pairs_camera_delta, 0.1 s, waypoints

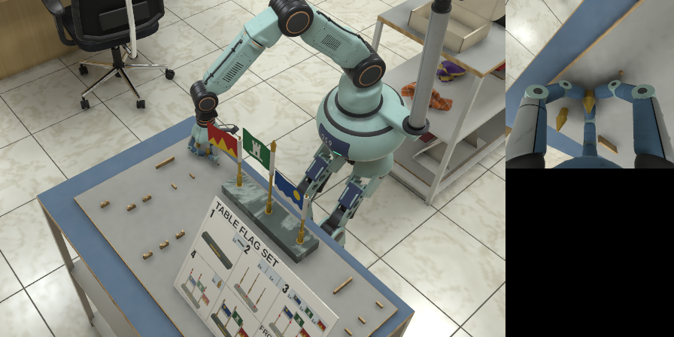R -148 -44 1786, -1 68 73, -50 63 -59, 19, tips 0 -17 132, 15 8 133, -15 9 133. Base. Camera 2137, 2 -68 -73

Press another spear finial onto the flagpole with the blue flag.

rotation rx=+0.0 ry=-0.5 rz=-0.3 grip=-8 thumb thumb_x=+0 thumb_y=+3 thumb_z=+1 index index_x=-5 index_y=-2 index_z=+0 middle middle_x=+4 middle_y=-3 middle_z=+0
